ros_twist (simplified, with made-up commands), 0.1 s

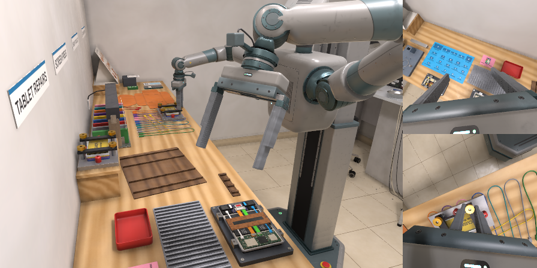R 400 -662 815, -1 0 -100, 52 85 0, 26. L 576 539 1104, 41 25 -88, 52 -85 0, 128. Base. Camera 783 1025 1361, -27 -88 -39, -96 29 1

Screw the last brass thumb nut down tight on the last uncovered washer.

right_twist: {linear: {x: 0.000, y: 0.000, z: 0.000}, angular: {x: 0.00, y: 0.00, z: -0.66}}
right_gripper: {position: 0.019}
left_twist: {linear: {x: 0.000, y: 0.000, z: 0.000}, angular: {x: 0.00, y: 0.00, z: 0.00}}
left_gripper: {position: 0.128}
cmd_vel: {linear: {x: 0.000, y: 0.000}, angular: {z: 0.00}}
